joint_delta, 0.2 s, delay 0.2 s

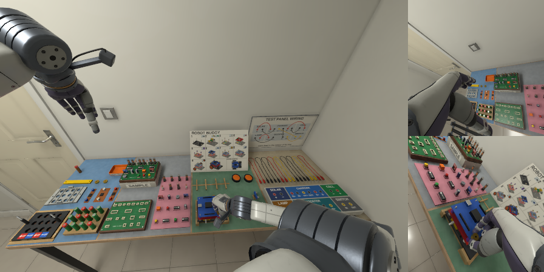R joints -31 49 -9 126 9 -52 47, 345 -312 91, -1 1 -100, 100 -5 -1, 4, tips 14 33 124, 16 60 125, 7 43 72, -10 40 64, -21 39 58. L joints 106 12 -74 78 68 -96 61, 614 -8 589, 0 0 -100, -100 0 0, 96, tips 15 12 123, 21 -106 124, 4 -106 125, -13 -107 122, -28 -104 102. Torso joints 859. Base. Camera 120 -54 788, 65 -50 -57, -61 -80 0

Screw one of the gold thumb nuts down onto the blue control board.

R564247507510258207685496t503512496i502487496m500500496r500500496l501500496 L502499501503500497503500 B500500500
